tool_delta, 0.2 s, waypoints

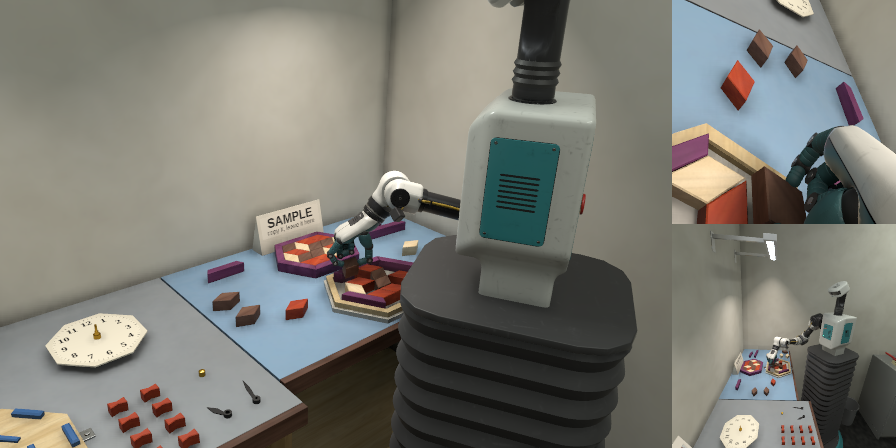R 48 666 1289, 0 100 0, -99 0 -16, 19, tips 17 23 107, 17 69 108, 7 45 63, -10 42 56, -22 42 51. Base. Camera 730, 1 39 92, 100 -2 0

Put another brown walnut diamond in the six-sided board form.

R501499503500500500485t500505498i500494498m500500500r499500501l500500500 B500500500
